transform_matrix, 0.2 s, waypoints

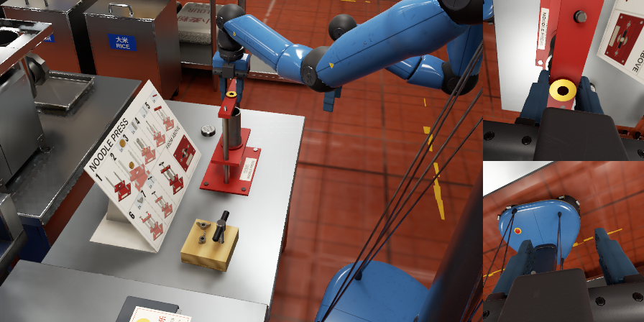R 351 -215 945, 0 0 -100, 0 -100 0, 74. L 602 -48 990, 0 0 -100, 98 22 0, 34. Base. Camera 111 1002 1698, 31 -71 -63, -91 -41 1
right matrix: 1.000 0.004 -0.003 0.351 0.004 -1.000 -0.002 -0.215 -0.003 0.002 -1.000 0.945; gripper: 0.074
left matrix: -0.216 0.976 0.002 0.602 0.976 0.216 0.001 -0.048 0.001 0.002 -1.000 0.990; gripper: 0.034
base: 0.000 0.000 0.000

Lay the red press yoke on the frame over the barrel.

right matrix: 1.000 0.004 -0.003 0.350 0.004 -1.000 -0.002 -0.215 -0.003 0.002 -1.000 0.946
left matrix: -0.216 0.976 0.000 0.602 0.976 0.216 0.001 -0.048 0.001 0.001 -1.000 0.990; gripper: 0.054
